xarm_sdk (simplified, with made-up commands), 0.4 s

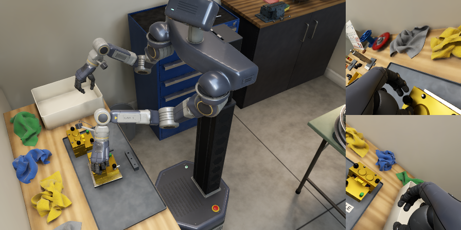R 430 -368 237, 0 0 -100, 100 0 0, 29, tips 15 25 124, 24 69 125, 6 68 125, -10 40 66, -21 39 59. L 525 36 121, 0 -1 -100, -56 -83 1, 28, tips 15 -26 124, 24 -68 125, 6 -68 126, -10 -40 66, -21 -39 59. Base. Camera 638 915 1272, -34 -62 -71, -88 48 0
right.set_servo_cartesian([429.9, -367.6, 237.1, 179.8, 0.1, 90.0])
right.set_gripper_position(253)
right.move_thumb(15.0, 24.9, 124.2)
right.move_index(24.3, 68.8, 125.1)
right.move_middle(6.0, 68.2, 125.1)
right.move_ring(-10.2, 40.0, 66.0)
right.move_little(-21.3, 39.4, 59.4)
left.set_servo_cartesian([525.1, 35.5, 120.8, 179.6, -0.2, -34.2])
left.set_gripper_position(244)
left.move_thumb(14.7, -25.5, 124.4)
left.move_index(23.8, -67.9, 124.9)
left.move_middle(6.4, -68.3, 125.8)
left.move_ring(-10.0, -39.7, 65.7)
left.move_little(-21.1, -38.9, 59.2)
base.move(0.0, 0.0, 0.0)

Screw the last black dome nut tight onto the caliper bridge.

right.set_servo_cartesian([430.3, -367.0, 237.2, 179.8, 0.0, 90.1])
right.set_gripper_position(257)
right.move_thumb(15.5, 24.1, 124.0)
right.move_index(24.2, 69.4, 124.6)
right.move_middle(6.0, 68.9, 125.1)
right.move_ring(-10.3, 39.9, 66.1)
right.move_little(-20.9, 39.4, 59.4)
left.set_servo_cartesian([525.7, 35.6, 119.6, 179.9, 0.2, 9.1])
left.set_gripper_position(246)
left.move_thumb(14.8, -24.8, 124.4)
left.move_index(23.7, -67.4, 124.9)
left.move_middle(6.4, -68.2, 125.8)
left.move_little(-20.7, -39.0, 59.4)
base.move(0.1, -0.1, 0.0)
